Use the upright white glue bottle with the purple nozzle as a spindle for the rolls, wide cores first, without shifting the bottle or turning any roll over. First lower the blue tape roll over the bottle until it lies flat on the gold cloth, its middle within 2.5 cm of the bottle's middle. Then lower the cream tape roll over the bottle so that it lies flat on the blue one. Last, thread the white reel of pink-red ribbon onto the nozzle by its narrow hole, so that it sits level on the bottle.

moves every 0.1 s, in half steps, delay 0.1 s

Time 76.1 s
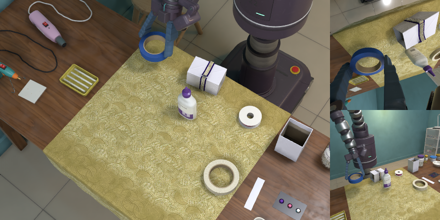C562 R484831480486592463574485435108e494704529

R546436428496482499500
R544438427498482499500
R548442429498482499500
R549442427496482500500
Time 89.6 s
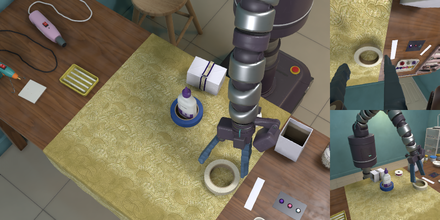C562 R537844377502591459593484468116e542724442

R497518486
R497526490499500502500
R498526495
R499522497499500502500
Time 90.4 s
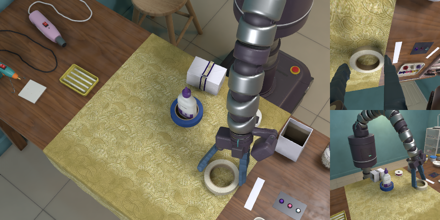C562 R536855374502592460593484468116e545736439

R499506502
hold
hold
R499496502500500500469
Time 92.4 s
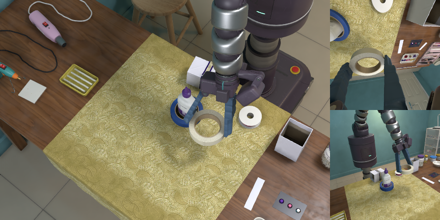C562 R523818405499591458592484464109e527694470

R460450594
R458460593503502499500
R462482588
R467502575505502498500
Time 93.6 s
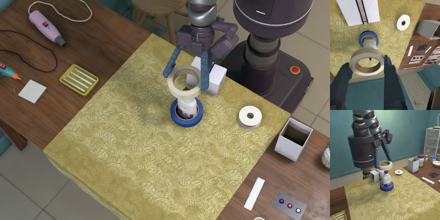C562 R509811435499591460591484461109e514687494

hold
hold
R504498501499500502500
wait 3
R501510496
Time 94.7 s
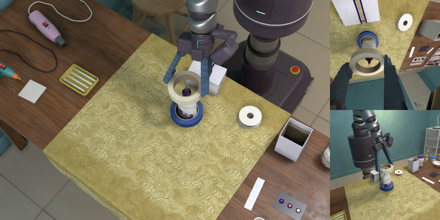C562 R509821433499591460591484462109e511695489

R504560501
R505560504
R503560503
R503558503
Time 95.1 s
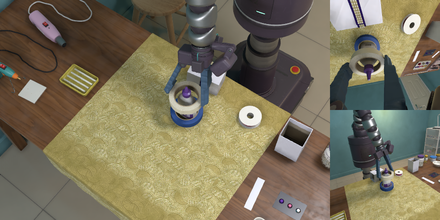C562 R509833433499591459591484462109e508705486

R504558506502502501500
R503548503e489550489
R503540503
R503530503
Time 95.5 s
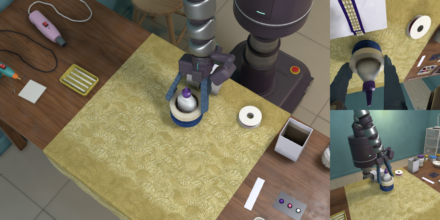C562 R510847433499592460591484461109e504719483

R501520503
R502514501
R502510501
R501504503
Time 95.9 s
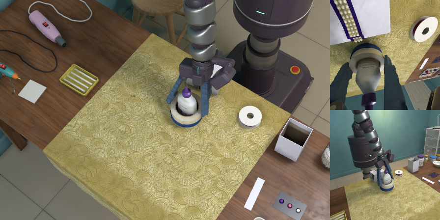C562 R509851433498592460591484461109e504723483

hold
hold
hold
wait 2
R502498501499500497510
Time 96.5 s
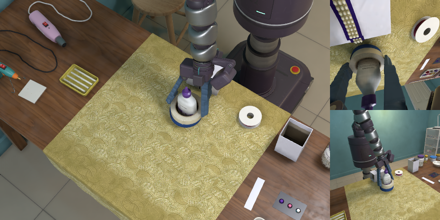C562 R509851433497592460591485461109e504723482

hold
hold
hold
R502494501
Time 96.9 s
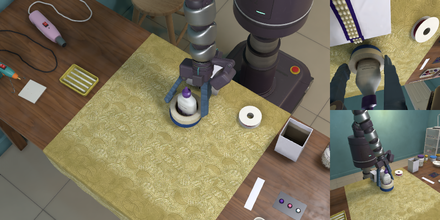C562 R510851433499592460591484461116e503724483

R504480501
R506464502
R514452514501496503500
R524446527501492503500
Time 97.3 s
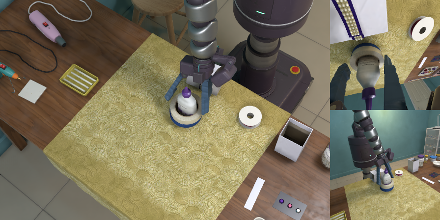C562 R511845434498592460591485461116e506717483

R541438538502492501500
R553434539503490503500
R576444531505486504500
R590460517507484505482
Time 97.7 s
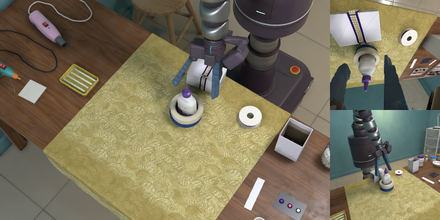C562 R522832442497592461594490468116e516703485

R601488502507482505500
R598510481507482505500
R596530472505484504500
R591540468504486506500
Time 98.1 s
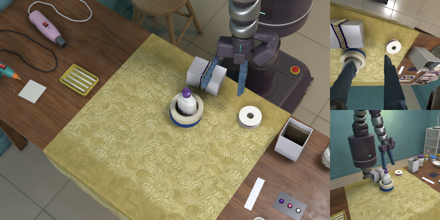C562 R543834439497594465598496479098e539702471

R578544471503488503500
R569544474503488503500
R543534483
R522524494500496500500
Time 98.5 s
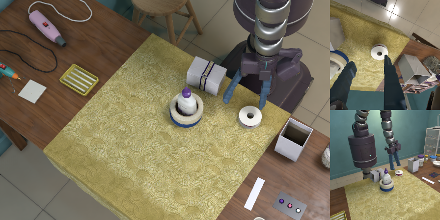C562 R558843432496595468599500486098e556710458

R506512500
R502502501
R501498503e490504503
R501498503
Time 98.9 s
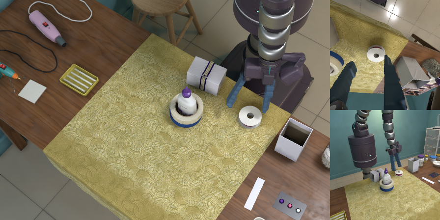C562 R559846432497595468599499488098e556713457

hold
hold
hold
hold
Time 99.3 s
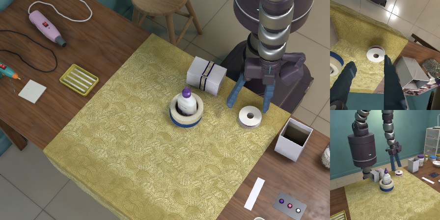C562 R559846432497595468599499488098e555713457

hold
hold
hold
R499496504
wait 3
R505506493499500502500
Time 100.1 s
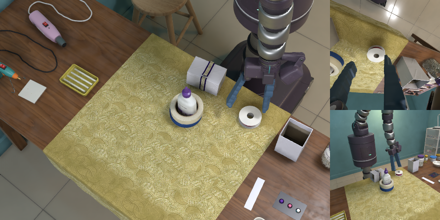C562 R558846432497595468599499488098e555713457

R510516485
R509524489499500502500
R504526495
R500524500
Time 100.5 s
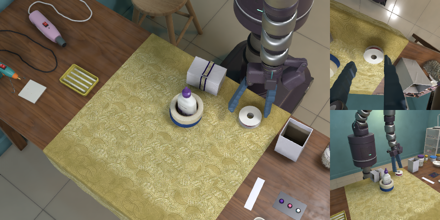C562 R560851430496595468599500488098e558719453

R497522501
R494520504
R493516506
R494510504
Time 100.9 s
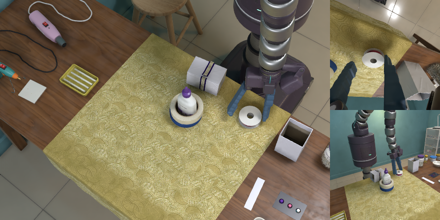C562 R559856430496594468599500488098e557724452

R495506502
hold
hold
R499496502499500502460
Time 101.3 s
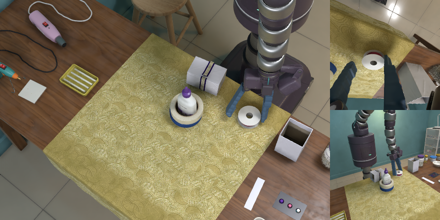C562 R559858430496594467599500488098e556725452

R499496502500500500460
R501496503500500500460
R499496502500500500474
hold
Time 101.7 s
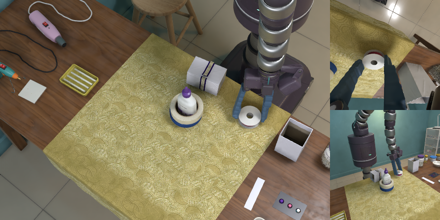C562 R559858430496594468599500488074e556725451

R499498502
R501494503
R501476503
R497454503498502499500
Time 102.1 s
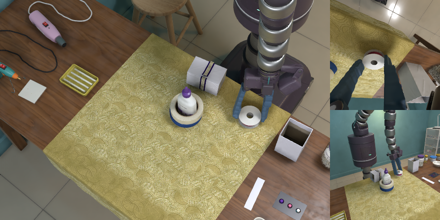C562 R559857430496594468599500488074e556725452

R474432505
R451418504500504500500
R435412506503506499500
R428414508502506501500
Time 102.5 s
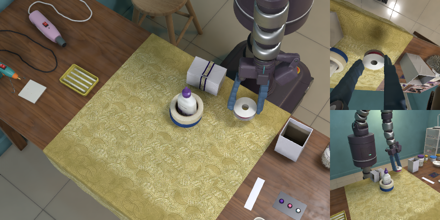C562 R552841431495594466599500485074e553711457

R425418511502508501500
R421416509502508501500
R420418511502508501500
R419420508501508503500
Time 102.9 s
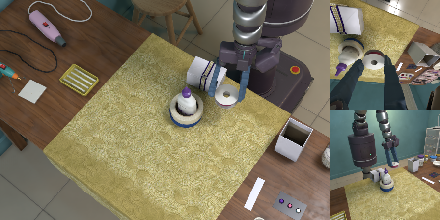C562 R533821433494594467598499479074e539690473

R415424509501508503500
R411432507502508501500
R414456511502506501500
R420484511501506503500
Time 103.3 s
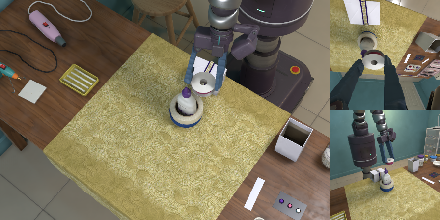C562 R514808435492594468597499474074e528680484

R439500506
R466508504
R486506503
R495500502
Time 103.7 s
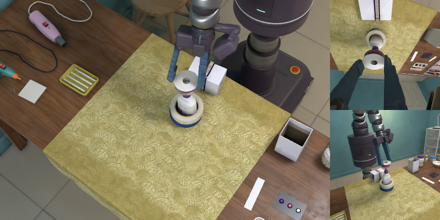C562 R505809436491594468596500472074e522682485

R499498502
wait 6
R502496501
hold
hold
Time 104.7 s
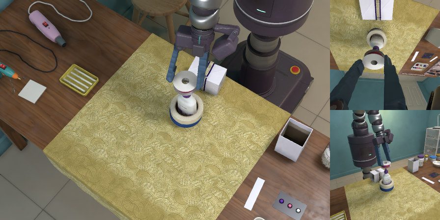C562 R505809436490594468596501472074e522682485

R503510503501500498500
R503522503504500495500
R502526501
R502524501
R503522503
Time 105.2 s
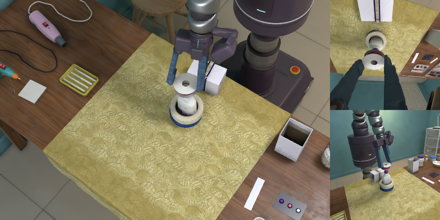C562 R505814436493595470596499472074e519687482

R501520503
R499516502
R499510502
R502504501
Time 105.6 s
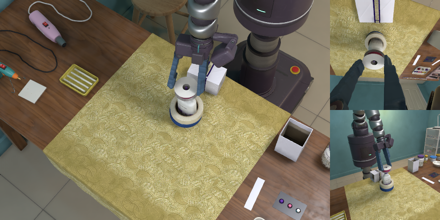C562 R505819436493595470596499472074e518690481

hold
hold
R501496503
R501496503500500500520
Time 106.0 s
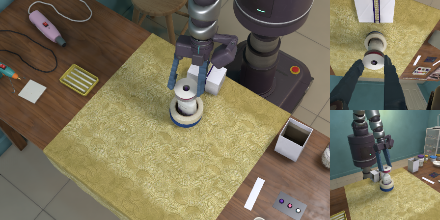C562 R505820436492595470596499472074e518690480

hold
hold
hold
R502494501
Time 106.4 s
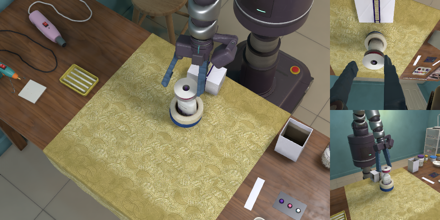C562 R505820436492595470596499472094e518690480

R506480502
R510460506
R515436521
R515420538
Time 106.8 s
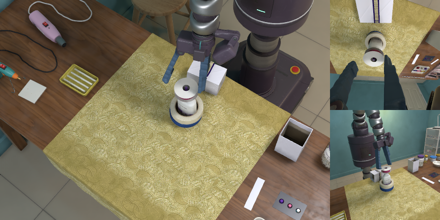C562 R507812438492595470596500472094e522683485

R516420552e528434559
R515434554
R513454542
R510474530
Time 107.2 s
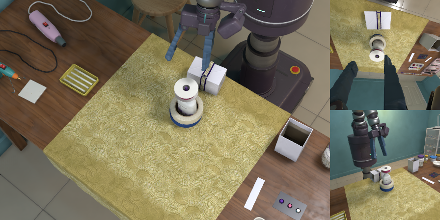C562 R510798447491595469596500472094e527672495

R505486515
hold
hold
hold
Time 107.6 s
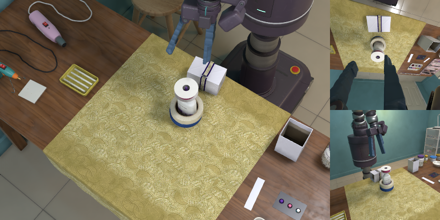C562 R511796450492595470596499472094e528669499

R503498503
hold
R503498503
hold
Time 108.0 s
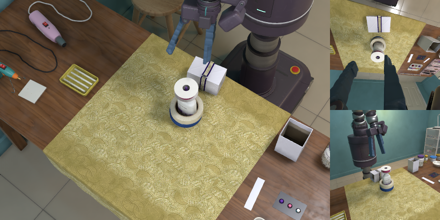C562 R511796450492595470596499472094e528669499

hold
hold
hold
hold
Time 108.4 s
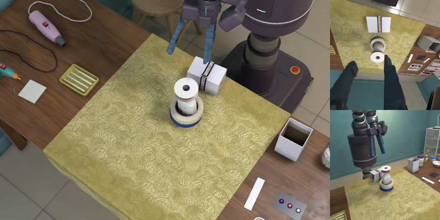C562 R511796450492595470596499472094e528669499

hold
hold
hold
hold
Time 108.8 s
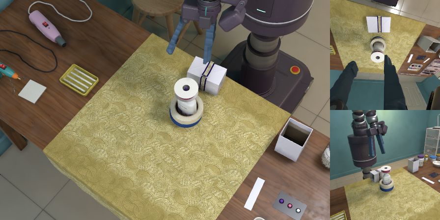C562 R511796450492595470596499472094e528669499

done
